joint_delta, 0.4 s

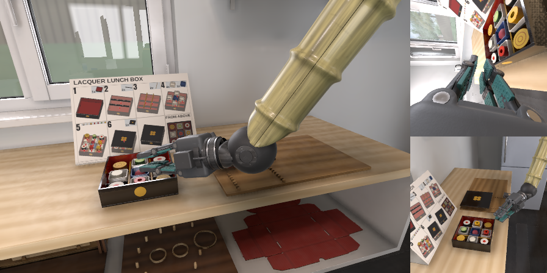R joints 138 -7 37 117 -29 45 95, 662 306 124, 47 85 -26, -30 -12 -95, 16. Torso joints 526. Base. Camera 189 233 356, 93 -10 -36, -11 -99 -3

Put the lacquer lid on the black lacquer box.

R526466447544687609451500 B500500500
